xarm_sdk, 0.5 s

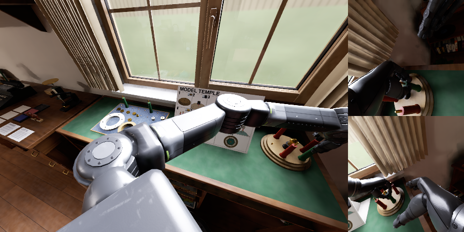R 628 -198 198, 1 80 -60, 100 -4 -4, 96, tips 15 -12 123, 21 106 124, 4 106 125, -13 107 122, -28 104 102. L 675 -65 132, 4 4 -100, -95 32 -3, 7, tips 15 -35 124, 23 -53 124, 5 -61 125, -10 -43 56, -22 -42 51. Base. Head 54 41. Camera 74 66 584, 41 61 -68, 80 -59 -5
right.set_servo_cartesian([628.3, -198.1, 198.0, -175.9, -53.3, 84.5])
right.set_gripper_position(850)
right.move_thumb(15.0, -12.0, 123.1)
right.move_index(21.1, 105.6, 124.2)
right.move_middle(4.0, 106.2, 125.3)
right.move_ring(-12.5, 106.7, 121.6)
right.move_little(-28.1, 104.4, 102.2)
left.set_servo_cartesian([675.0, -64.7, 132.5, -178.4, 2.8, -108.7])
left.set_gripper_position(65)
left.move_thumb(15.0, -35.0, 124.1)
left.move_index(23.5, -53.5, 124.3)
left.move_middle(4.8, -61.2, 125.0)
left.move_ring(-10.0, -43.1, 56.2)
left.move_little(-22.0, -41.7, 50.6)
base.move(0.0, 0.0, 0.0)
head.move(53.7, 40.9)

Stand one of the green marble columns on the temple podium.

left.set_servo_cartesian([674.6, -64.6, 119.6, -178.4, 2.8, -108.7])
left.set_gripper_position(0)
left.move_thumb(14.2, -48.3, 119.8)
left.move_index(23.2, -52.2, 123.8)
left.move_middle(5.0, -48.4, 119.1)
left.move_ring(-10.1, -43.3, 56.1)
left.move_little(-21.4, -41.9, 51.4)
base.move(0.1, -0.1, 0.0)
